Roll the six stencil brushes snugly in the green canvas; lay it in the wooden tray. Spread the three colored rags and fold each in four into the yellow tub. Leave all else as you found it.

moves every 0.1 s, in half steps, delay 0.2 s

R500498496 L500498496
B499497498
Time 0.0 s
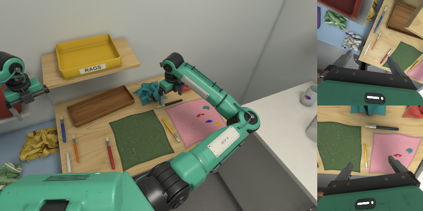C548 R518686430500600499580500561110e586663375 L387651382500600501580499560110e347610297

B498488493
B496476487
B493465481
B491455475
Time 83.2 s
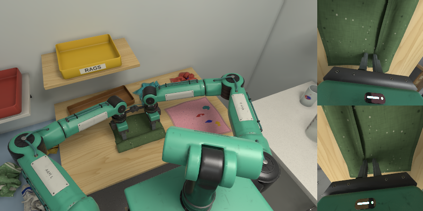C548 R496727416504599488462513592015e585657422 L459726401505599489538488408015e393655341

hold
hold
R496494508506500502500e494488500 L495494510504500502500
R491490522510500502500 L489490525508500504500
R484486537510500504500 L484488537508500504500
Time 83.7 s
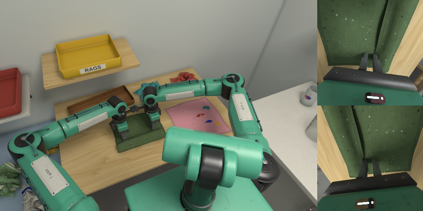C548 R496727416504599488462513592015e585658422 L459726401505599489538488408015e392655341

R480490545508498504500 L480490545508500504500
R479490551508498502500 L479490551508498504500
R480492549506500502500 L479492551508500504500e519494519
R480494547506500504500 L478494547506500504500
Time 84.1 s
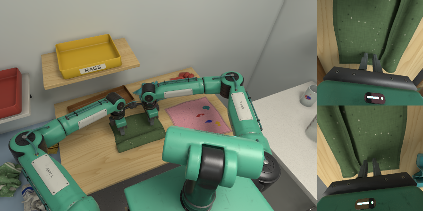C548 R492725424502600495462506592015e583655422 L455724409503600494538494408015e394654343

R482494543506500504500e480496499 L482494543506500502500
R486494535 L488496535504500502500
R491496522504500500500 L489498523504500502500
R496498510 L495498510
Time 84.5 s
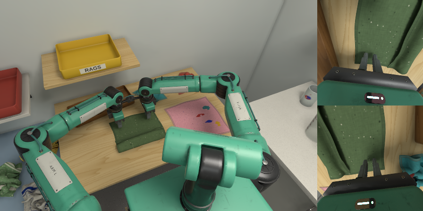C548 R488724434500600499461501592015e579655422 L451723420501600499538498408015e397653345

L500498502
R500498498
L502498498
R500498498500500500517 L500498498500500500517
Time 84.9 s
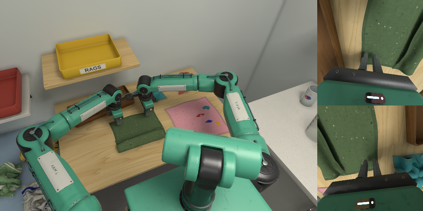C548 R487724438501600500461500592015e578655422 L449723423500600500539500408015e398654346

R500500502 L498500502
R498504506500500502500 L498504506
R496508508 L496508510
R496508510 L497510512
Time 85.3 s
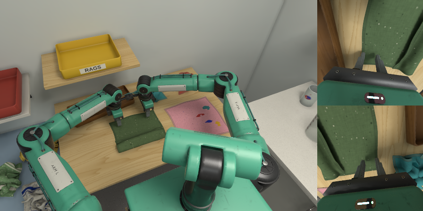C548 R487724438501600500461500592032e577655422 L449723424500600500538500408032e398654347

R496510508500502500500 L496510510
R496510506 L496510506
R498510502 L498508502
R500506500 L500506500
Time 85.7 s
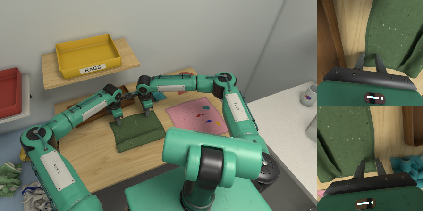C548 R486726440500600500462500592032e576656422 L448725426500600500539500408032e399656348

hold
hold
hold
R502500498 L500500498
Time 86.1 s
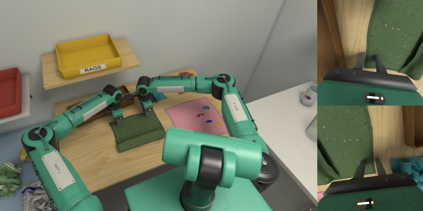C548 R485728441500600500462500593032e576657422 L448727427500600500538500408032e400657348

R502502498 L500502498
R500504498 L500504498
R500504498 L502506498
hold
L500504498
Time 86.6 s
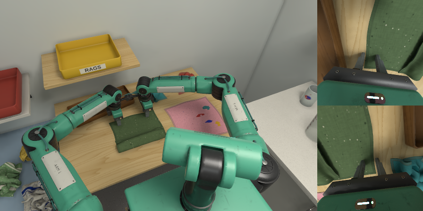C548 R485728441500600500462500593032e576658422 L448727427500600500539500408032e400657348

hold
hold
R500504498500500502497 L502504498500500500497
R502504496 L502504496
R502504496500500500497 L502504496500500502497
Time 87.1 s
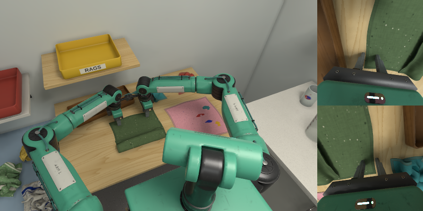C548 R485728441500600500462500593032e575658422 L448727427500600500538500408032e400657348

R502504496 L502504496
R502504496502500500497 L502504496500500500497
L502504494
R502504496500500500497 L502504494500500500497
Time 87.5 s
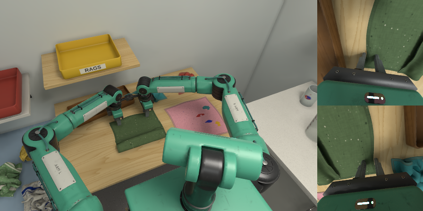C548 R485728440500600500462500593024e576658422 L448727426500600500538500408024e400657349

hold
R502504496500500500497 L502502496500500500497
R504504494 L502504494
R504502494500500500497 L502504494502500500497
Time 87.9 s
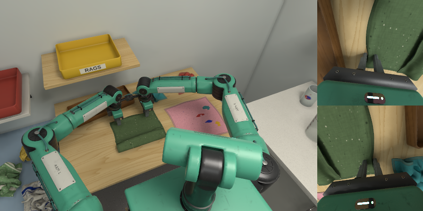C548 R486728440500600500462500592017e576658422 L449727426500600499538499408017e400657348

hold
R502504496500500500497 L502504496500500502497
L502504494
R504504496500500500497 L502504494500500500497
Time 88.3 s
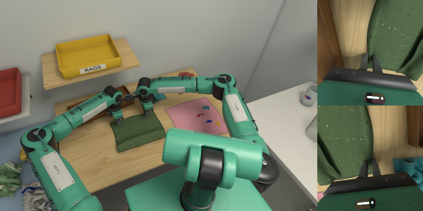C548 R486728439500600500462500592011e576658422 L449727425500600500538500408011e399657348

R504504494
R502504496500500500497 L502504494
R504504496
R504504496
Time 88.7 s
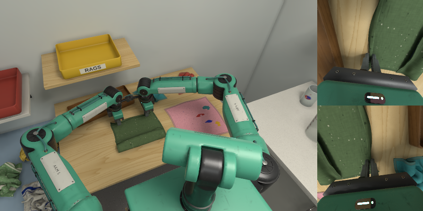C548 R486728439500600500462500592002e577658422 L449727425500600500538500408008e399657348

L500504496
hold
R502504498500502500507
hold
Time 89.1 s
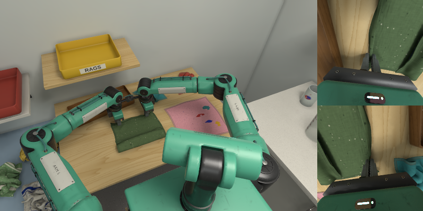C548 R486728438499600500462500592002e577658422 L449727424500600500538500408008e399657347

hold
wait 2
R502504498500500500505 L500504496500500500497
R502502498 L500502496500500500505
R504494496504500500500 L500496494502500502505
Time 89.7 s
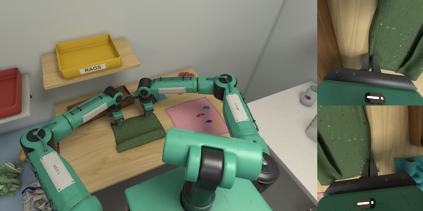C548 R486728438499600500462500593003e577658422 L449727424500600500538500408008e399657347

R504486494506498502500 L502486492506500504500
R506474492510498504500 L503474488510500505500
R505464490514500503500 L503464486512500505500
R505460488516500505500e514470499 L503460486514500505500
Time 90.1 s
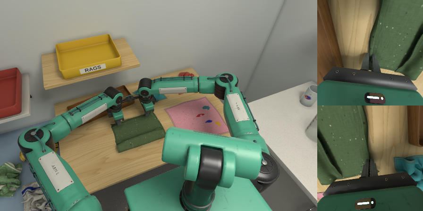C548 R487726438498600503461496592002e579657422 L449726424499600503538504408007e398656346

R505460488516500505500 L503462488514500507500
R505464486514500505500 L505464486514500507500
R507466486514500507500 L507466484514500507500
R509466484514500507500 L507464484514500505500
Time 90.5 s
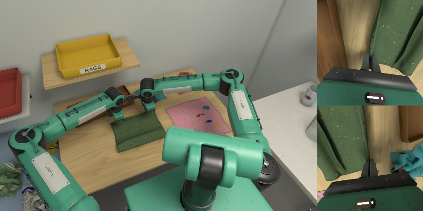C548 R488718435494599515462484591002e582651422 L450718421494599514538515409007e395650343

R509464480514500505500 L509464482514500505500
R509466478514500505500 L509468478514500505500e491474484
R509470476514500505500 L509470476514500505500e493476486
R511472473512500505500 L511472473512500505500
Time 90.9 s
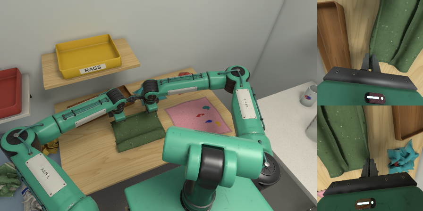C548 R489711432490596525463473589002e587647421 L452711417490596525537527411007e392646340

R513474473510500504500 L511472473510500505500
R513476471510500504500e512482497 L513476471510500505500
R512476469512500505500e508480496 L512476469510500505500
R512480467510500505500 L512480467510500505500
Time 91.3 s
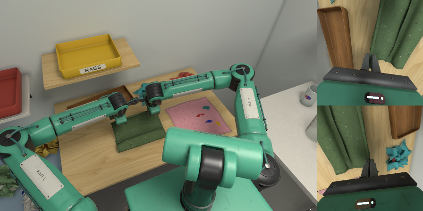C548 R491706427486593534464463586002e590643421 L454705412486593534536537414007e390641336

R514484465510500504500 L514484465510500504500
R514486465510500504500 L514486465510500504500
R514488465508500504500 L514488465508500504500
R516492465508500504500 L514490465508500504500
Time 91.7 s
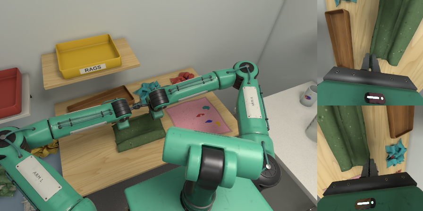C548 R494702420483589542465455582002e593640420 L457701405483589541534545417007e389638334

R516494465508500504500 L514494463508500504500
R514498463508500504500 L516498463508500504500
R514500463508500502500 L516502463508500504500
R514502463508500502500 L514502463508500504500
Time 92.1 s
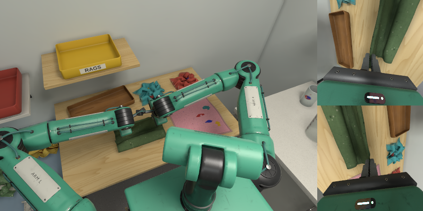C548 R497700412480586547467449579002e594639419 L460700398481586547533551421007e388637332

R516502463508500504500e492494500 L514502465506500504500e506494504
R516506465508500504500 L514506465506500504500
R514510465508500504500 L516510465508500504500
R514516465508500502500 L514514465508500504500
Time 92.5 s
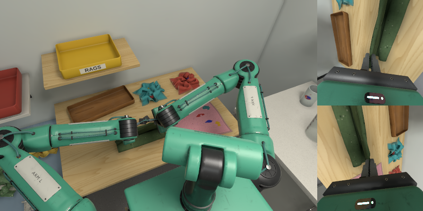C548 R500701405478582552468443576002e593638419 L463700391478583552532556424007e389637333

R512518467508500502500 L512516467508500504500
R512520469508500504500 L512520469508500504500
R512522469508500504500 L512522469508500504500
R513524471508500504500 L511524471508500504500
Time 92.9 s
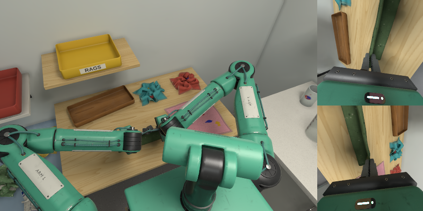C548 R503705398476578557469438572002e589639420 L466704384476578557530562427007e390638336

R511526475508500504500 L511528475508500504500
R509530480508500504500 L509530480506500504500
R507534484508500504500 L507532484506500504505e515522521
R505536488506500502500 L505534488508500504500
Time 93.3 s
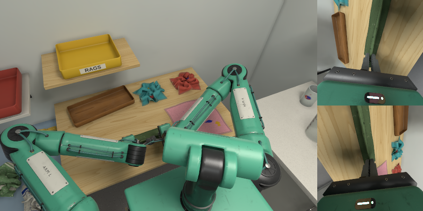C548 R506710393474574562471433568002e584644421 L468710378474574562528567431007e393643340

R504536492506500502500e478524501 L502536492508500504505
R502534498508500504500 L500534496508500504500
R500528500508500504500 L498530498506500504500
R500522502506500502500 L500524500504500502500
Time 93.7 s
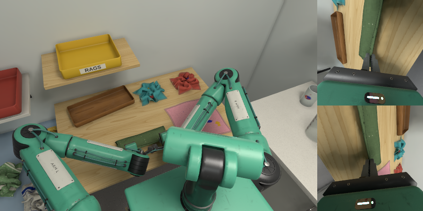C548 R506718391472570566473429565002e578650422 L469717376473570566527571435005e396648345

R500516502 L500516502504500502500
R500508500
L500500498
hold
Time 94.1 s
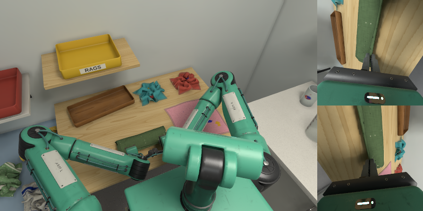C548 R506723392472567568473426562002e576654422 L469722377472567569525574438005e398653347

hold
R502502496498502500500 L502502496496500498500
R504506494496502498500 L504506494494498496500
R504506494494502498500 L504506494494498496500
R502506494492500498500 L504506494492500496500
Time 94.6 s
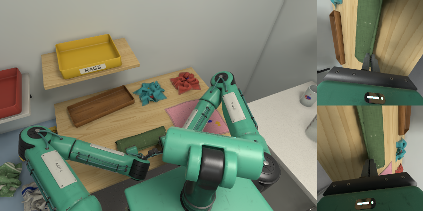C548 R506724391472568568474427563002e576655422 L469723377472568567526573437005e398654346

R502506494492500496500 L504508494490500496500
R502506496492500496500 L502508496492500496500
R502504496 L502504496
R502500498498500500500 L502500498498500498500
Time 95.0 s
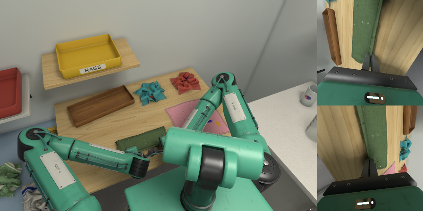C548 R506725390474573564472431567002e577656422 L469725376474573563528568432005e397654346

hold
L500498498
hold
hold
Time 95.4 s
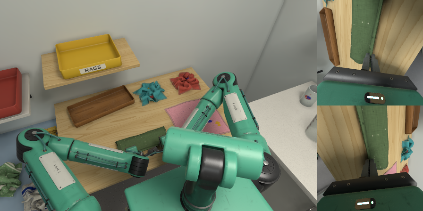C548 R507726390474574562472433568002e578656422 L469725376475575562529567431005e396655345

hold
R500500498500500500515 L500498498500500500513
hold
hold
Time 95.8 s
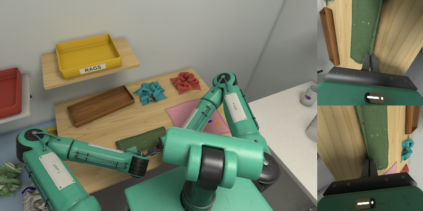C548 R507726390474574562472433568002e578656422 L469725376475575562529567431007e396655345

hold
R504500494 L504500494
R504496492 L504496492
R505490488498500498500 L504488490e502486500
R505482486496498496500 L505480488498500500500
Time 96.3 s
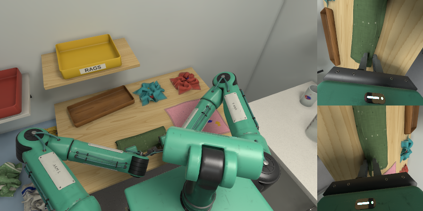C548 R506725391474573563472432568016e578656422 L469725376474574562529567432017e396654345

R505476488494498496500 L505478488494500500500
R505476488492500496500 L505476488492500498500
R503478488492500496500e506478498 L505476488492500496500
R503478488492500496500 L505478490492500496500
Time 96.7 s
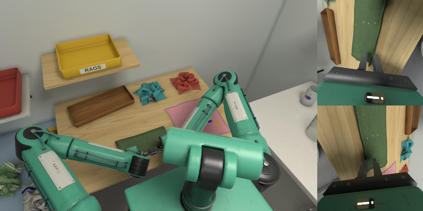C548 R507722388475576560470435570017e579653422 L470721374474576560529565430018e396651345

R504480490492500498500 L504480492494500496500
R504484494494502498500 L504486494496500498500
R502490496 L504490494496500498500
hold
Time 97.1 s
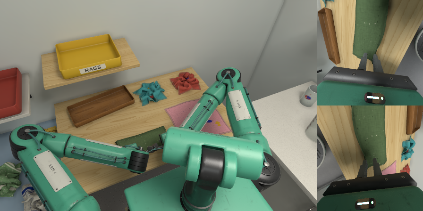C548 R508718386477580555469440574017e580649422 L471717372477580556531560426018e395648343

R500498498
hold
hold
hold
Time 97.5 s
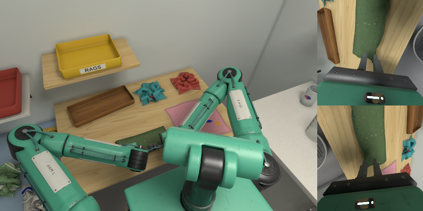C548 R508717386478581555469441575017e580648422 L471716371477581554531559425018e395647343

R514488503494500498500 L504488508494500498540
R527478513488500495500 L507476518486500495540
R541470520482498493500 L513468527478500491540
R549464526478498491500 L518468535471500487535
R550466530475500489500 L520476541471500487500
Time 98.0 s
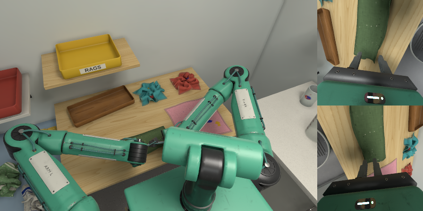C548 R512714388480585549467447578017e587646421 L472713374479585548532552421058e394645342

R548474532475500489500 L520486545471500487500
R546484534473500489500 L525498553469500486500
R544492536473500489500 L527506559469500486500
R542496538473500487500 L527512557471500487500
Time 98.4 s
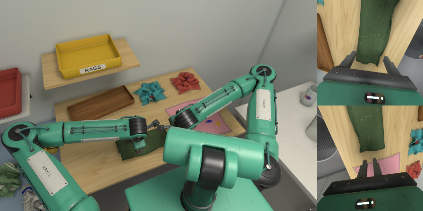C548 R522708394486594533464465586017e610642417 L476709383488595528536530412086e395642342

R540498538473500487500e545502480 L522518549473500489500
R536498538473502489500 L514528533480500491500
R530498537477502489500 L505536518486500493500e515524515
R521500527482500491500 L500536508492500496500e508522510
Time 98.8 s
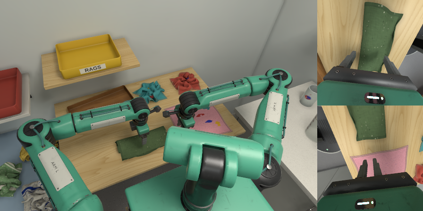C548 R531707403495599512462486591017e624643411 L482712395497600506538507408086e401647348

R513498517488500495500 L500530502
R508498510494500496500 L500518498
hold
L498498496500500498500
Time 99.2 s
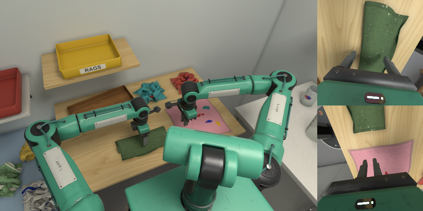C548 R536707409500600500462500592017e628644409 L482719397499600500538500408086e403652351

hold
L500498498500500500500
L500498498
hold
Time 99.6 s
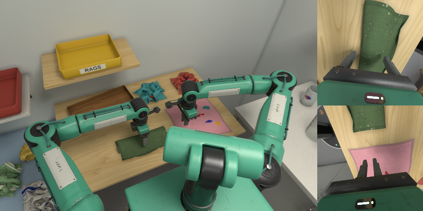C548 R536707409500600499462501592017e628644409 L482720397500600500538500408086e402653351

L498502498
L498506498
L498512498
L498518498
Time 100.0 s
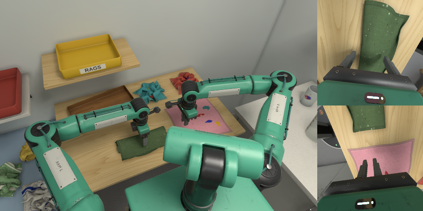C548 R536707409500600499462501592017e628644409 L482720397500600500538500408086e403653351

L498520498
L498520498
L498516498
L498512498
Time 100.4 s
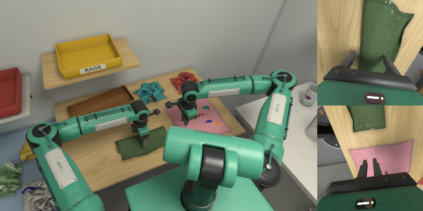C548 R536707409500600499462501592017e628644409 L482724398500600500538500408086e403655351

L500506498
L500502498
hold
hold
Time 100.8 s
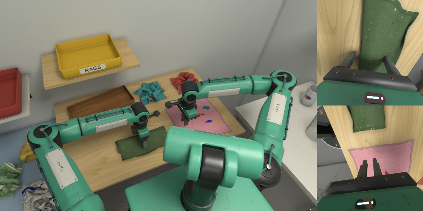C548 R536707409500600499462501592017e628644409 L482727398500600500538500408086e403657351

L498498498502500500494
hold
L500498498500500500494
hold
L500498498500500500494
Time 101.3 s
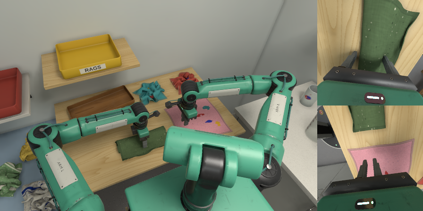C548 R536707409500600499462501592017e628644409 L482727398500600501538501408080e403657351

hold
L500498496500500500494
hold
L500498498500500500494
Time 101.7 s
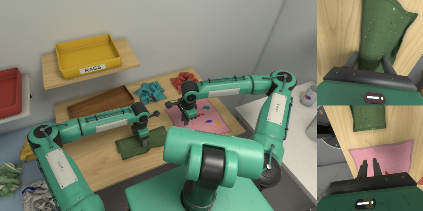C548 R536707409500600499462501592017e628644409 L482727398500600500538500408070e403657351

hold
L498498498500500500494
hold
L498498498500498500494
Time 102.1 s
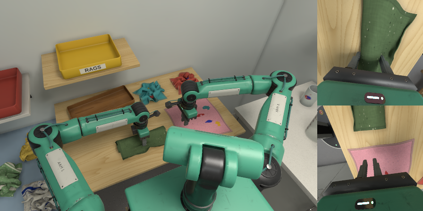C548 R536707409500600499462501592017e628644409 L482727398500600500538500408058e403657351

hold
L500500498502500500500
hold
L500498496500500500494
